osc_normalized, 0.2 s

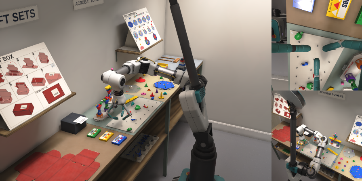R 506 162 50, 1 -15 -99, 93 -35 6, 32, tips 0 -22 167, 19 11 167, -19 11 167. Camera -229 1682 1002, 35 -84 -40, -92 -39 0

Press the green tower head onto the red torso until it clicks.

[-0.159, 0.049, -0.095, -0.025, 0.028, 0.157, 0.63, 0.000, 0.000, 0.000, 0.000, 0.000, 0.000, 0.000, 0.000, 0.000]
